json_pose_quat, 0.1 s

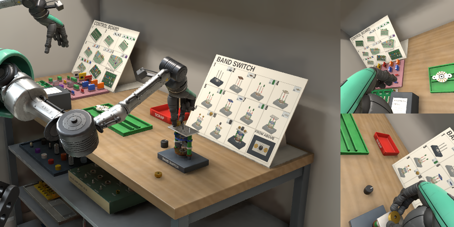R 349 -617 973, -1 0 -100, 99 11 -1, 18, tips 18 31 124, 24 63 124, 6 65 125, -9 40 61, -21 40 54. L 506 -67 1127, 0 0 -100, -100 0 0, 96, tips 15 12 123, 21 -106 124, 4 -106 125, -13 -107 122, -28 -104 102. Base. Camera -989 -1151 1525, 87 36 -34, 39 -92 1
{"right": {"position": [0.349, -0.617, 0.973], "rotation": [0.005, -0.667, -0.745, 0.003], "gripper": 0.018, "thumb": [0.018, 0.031, 0.124], "index": [0.024, 0.063, 0.124], "middle": [0.006, 0.065, 0.125], "ring": [-0.009, 0.040, 0.061], "little": [-0.021, 0.040, 0.054]}, "left": {"position": [0.506, -0.067, 1.127], "rotation": [0.000, 0.707, -0.707, 0.000], "gripper": 0.096, "thumb": [0.015, 0.012, 0.123], "index": [0.021, -0.106, 0.124], "middle": [0.004, -0.106, 0.125], "ring": [-0.013, -0.107, 0.122], "little": [-0.028, -0.104, 0.102]}, "base": [0.000, 0.000, 0.000]}

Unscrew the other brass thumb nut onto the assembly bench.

{"right": {"position": [0.351, -0.616, 0.974], "rotation": [0.006, -0.835, -0.551, 0.002], "gripper": 0.020, "thumb": [0.018, 0.029, 0.123], "index": [0.024, 0.064, 0.124], "middle": [0.006, 0.066, 0.124], "ring": [-0.010, 0.040, 0.061], "little": [-0.021, 0.041, 0.054]}}
